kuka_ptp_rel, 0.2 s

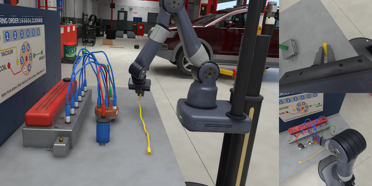R joints -5 38 114 -52 58 -32, 361 -121 908, -15 -69 -71, -98 21 0, 11. Torso joints 518. Base. Camera 456 1227 1293, -6 -96 -27, -100 5 6

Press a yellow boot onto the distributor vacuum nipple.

PTP_REL {A1 -0.32, A2 -4.52, A3 -3.94, A4 13.29, A5 4.52, A6 -4.42}
GRIP(0.0)
